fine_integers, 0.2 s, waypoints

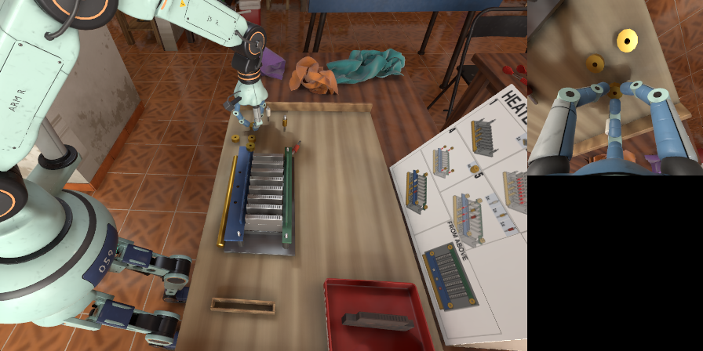R 404 386 46, 0 0 -100, -44 90 0, 19, tips 0 -18 146, 15 9 146, -16 9 146. Base. Camera 488 -250 566, -6 63 -77, 100 5 -3
40368,38619,4599,-7022,30592,-19,1945,0,-1799,14604,1498,860,14598,-1556,887,14616,0,0,0

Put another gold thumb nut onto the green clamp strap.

42070,36177,11669,-12773,28644,17,460,0,-1306,14386,850,424,14226,-862,564,14314,15,-27,0
